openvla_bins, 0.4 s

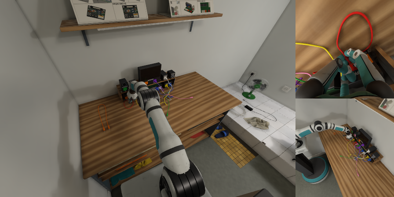R -155 16 1163, -12 52 85, -42 -80 43, 27, tips 0 28 100, 12 -4 148, 12 15 147, -10 14 148, -8 -2 146. Base. Camera 835, 0 -73 -68

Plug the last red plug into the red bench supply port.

125 124 133 131 126 130 20 128 128 128 128 128 128 128 128 128 128 128 128 128 128 128 128 128 128
